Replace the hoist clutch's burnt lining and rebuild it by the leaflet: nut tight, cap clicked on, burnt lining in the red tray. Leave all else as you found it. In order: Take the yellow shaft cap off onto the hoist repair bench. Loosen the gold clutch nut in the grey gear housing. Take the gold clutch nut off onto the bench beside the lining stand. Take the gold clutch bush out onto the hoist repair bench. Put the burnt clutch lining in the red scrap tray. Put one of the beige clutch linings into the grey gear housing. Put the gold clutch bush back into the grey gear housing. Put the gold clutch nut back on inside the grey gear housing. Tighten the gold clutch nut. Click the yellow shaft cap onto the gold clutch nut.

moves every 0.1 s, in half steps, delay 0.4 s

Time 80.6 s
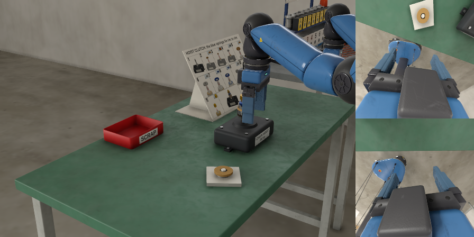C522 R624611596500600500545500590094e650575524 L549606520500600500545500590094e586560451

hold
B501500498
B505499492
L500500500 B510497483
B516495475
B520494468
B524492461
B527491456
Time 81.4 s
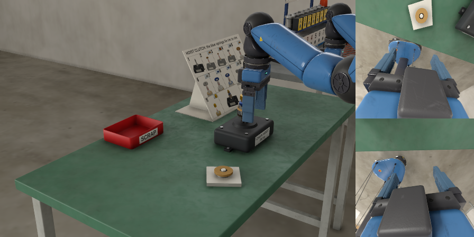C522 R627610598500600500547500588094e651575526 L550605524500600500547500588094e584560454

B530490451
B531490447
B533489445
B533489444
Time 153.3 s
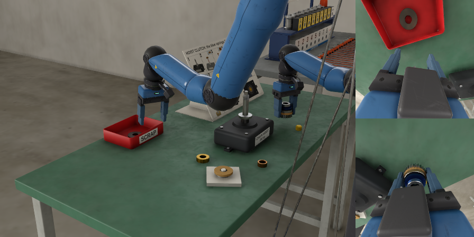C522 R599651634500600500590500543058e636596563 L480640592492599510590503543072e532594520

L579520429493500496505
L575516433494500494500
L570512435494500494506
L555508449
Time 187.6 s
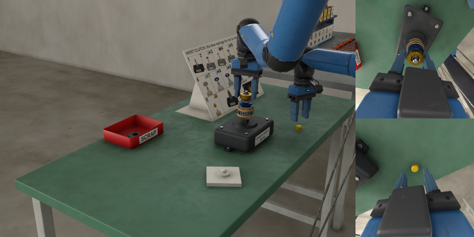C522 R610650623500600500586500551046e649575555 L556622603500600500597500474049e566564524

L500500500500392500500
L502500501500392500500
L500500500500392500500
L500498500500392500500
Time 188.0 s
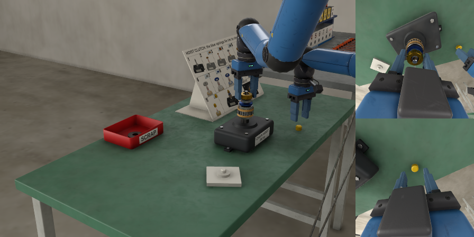C522 R610650623500600500586500551046e649575555 L556622603500600500584500554049e566564524

L501498498500392500500
L501498498500392500500
L500500500500392500500
L500500500500394500500
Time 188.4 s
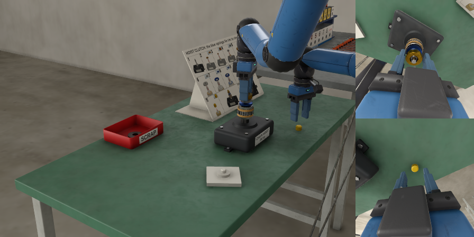C522 R610650623500600500586500551046e649575555 L556622603500600500516500599049e566564524

L500500500500394500500
L500498500500392500500
L500498500500398500500
L500500500502438501500
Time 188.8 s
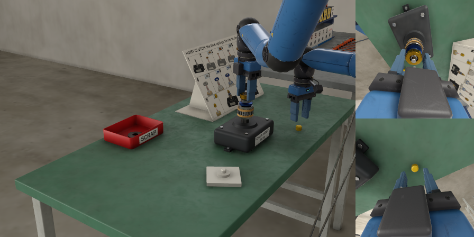C522 R610650623500600500586500551046e649575555 L556622603500600500438500578049e566564524

hold
L501500498500498500500
L501498498500500500460
L500498500500500500460
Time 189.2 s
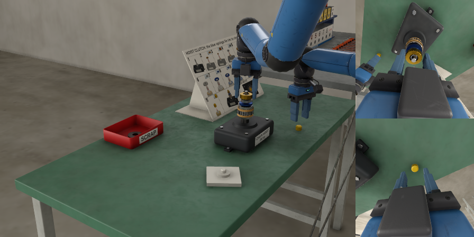C522 R610650623500600500586500551046e649575555 L556621603500600500401500513049e566564524

L500500500500500500460
L500500500500500500460
L497500501500500500490
L497500501500500500490
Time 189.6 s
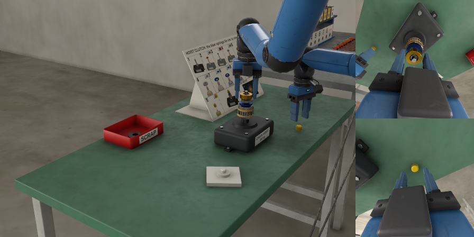C522 R610650623500600500586500551046e649575555 L556621603500600500400500510044e566564524

L497500501500508500490
L497500501500548500500
L497500501500588500500
L497500501500604500500
L496500501500608500500
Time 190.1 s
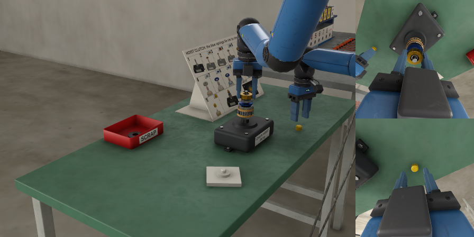C522 R610650623500600500586500551046e649575555 L556621603500600500401500511040e566564524

L496500501500610500500
L496500501502610501500
L496500501502610501500
L495500503500610500500
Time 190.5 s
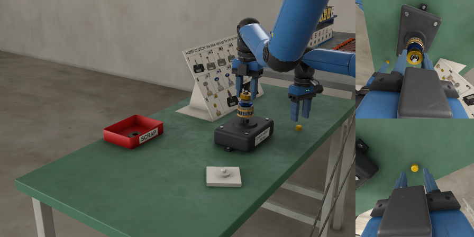C522 R610650623500600500586500551046e649575555 L557621603500600500427500568040e566564524

L495500503502608501500
L495500503502608501500
L495500503502610501500
L495500503502610501500
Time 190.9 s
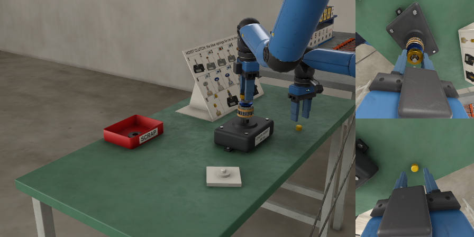C522 R610650623500600500586500551046e649575555 L557622603500600500503500600040e566564524

L497500503502610501500
L497500503502610501500
L497500503502608501500
L497500503500608500500
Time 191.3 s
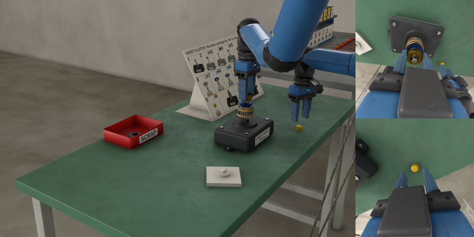C522 R610650623500600500586500551046e649575555 L557622603500600500576500565040e566564524

L497500503500610500500
L497500503501610498500
L499500504501610498500
L499500504501610498500
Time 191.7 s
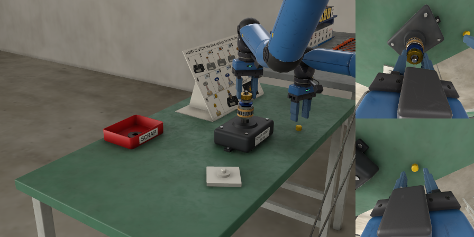C522 R610650623500600500586500551046e649575555 L556622603500600500599500488040e566564524

L499500504501610498500
L499500504500610500500
L499500502500608500500
L499500502500608500500
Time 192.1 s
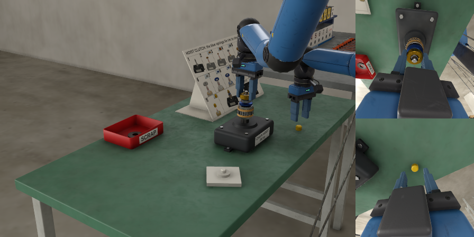C522 R610650623500600500586500551046e649575555 L556622603500600500549500413040e566564524

L499500502500610500500
L499500502500610500500
L499500502500608500500
L499500502500600500500
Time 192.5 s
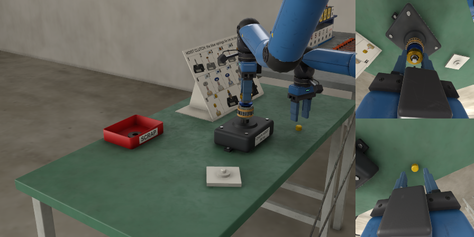C522 R610650623500600500586500551046e649575555 L556622603500600500468500405040e566564524

L497500501500562500500
L497500501500522500500
hold
hold
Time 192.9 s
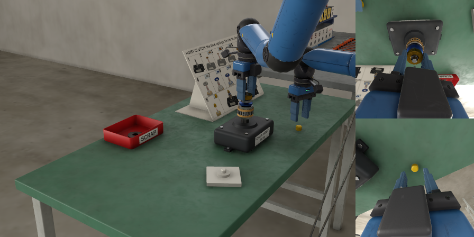C522 R610650623500600500586500551046e649575555 L556622603500600500413500450040e566564524

L498500499500498500510
L498500499500498500508
hold
hold
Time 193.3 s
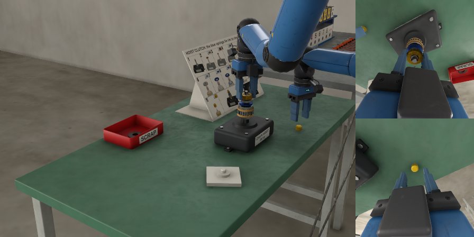C522 R610650623500600500586500551046e649575555 L556622603500600500405500468040e566564524

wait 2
L500500500500492500500
L502498501500454500500
L502498501500412500500
L500500500500394500500
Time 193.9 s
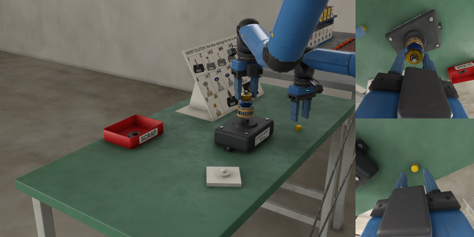C522 R610650623500600500586500551046e649575555 L556622603500600500406500467048e566564524

L500500500500392500500
L500500500500394500500
L501500498500394500500
L501498498500392500500
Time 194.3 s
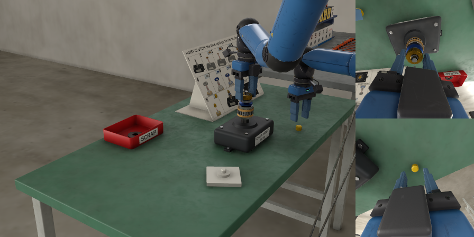C522 R610650623500600500586500551046e649575555 L556622603500600500438500422048e566564524

L500498500500392500500
L500500500500392500500
L500500500500392500500
L501500498500392500500
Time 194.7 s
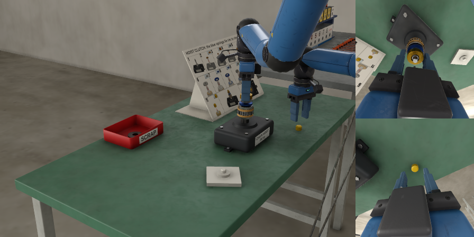C522 R610650623500600500586500551046e649575555 L556622603500600500516500401048e566564524

L500500500500392500500
L500500500500392500500
L500498500500392500500
L501498498500394500500
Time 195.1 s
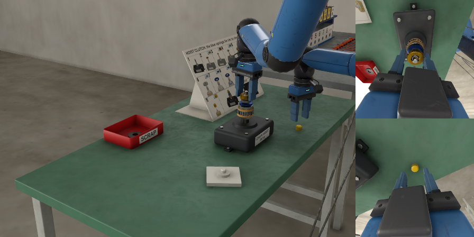C522 R610650623500600500586500551046e649575555 L556622603500600500584500446048e566564524

L500500500501394498500
L500500500501392498500
L500498500500392500500
L500498500500392500500
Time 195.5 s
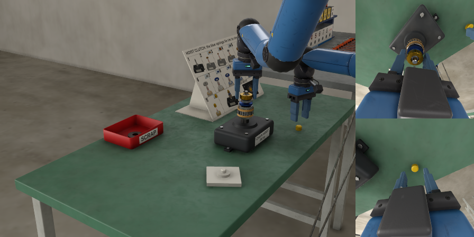C522 R610650623500600500586500551046e649575555 L556622603500600500599500516048e566564524

L501500498500392500500
L501500498500392500500
L500500500500392500500
L500500500500392500500
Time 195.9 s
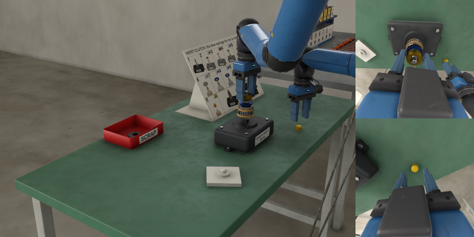C522 R610650623500600500586500551046e649575555 L556622603500600500555500583048e566564524

L500500500500392500500
L500498500500392500500
L500498500500392500500
L500500500500392500500
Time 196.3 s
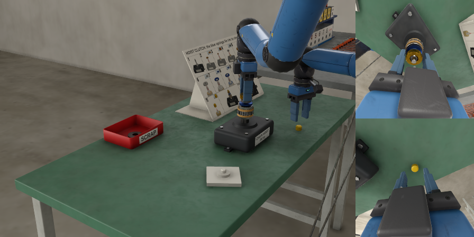C522 R610650623500600500586500551046e649575555 L556622603500600500465500594048e566564524

L501500498500400500500
L501498498500438500500
hold
L500500500
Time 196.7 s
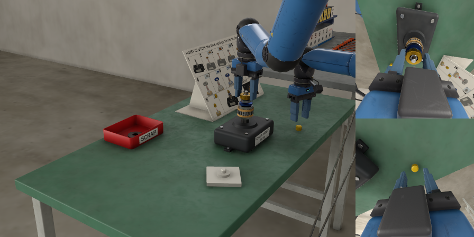C522 R610650623500600500586500551046e649575555 L556622603500600500407500537048e566564524

L500500500500500500460
L500500500500500500460
L500500500500500500460
L500500500500500500460
